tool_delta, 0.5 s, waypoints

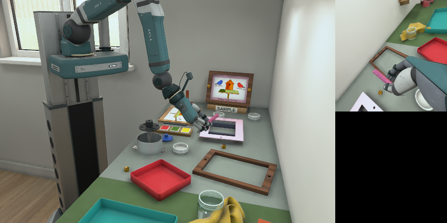R 153 381 943, 77 56 29, 3 43 -90, 10, tips 15 33 124, 24 58 125, 6 59 125. Base. Camera 507, 0 34 94, 100 0 0

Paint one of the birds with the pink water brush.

R500501498500500500490t500505499i500498499m500498499 B436497565
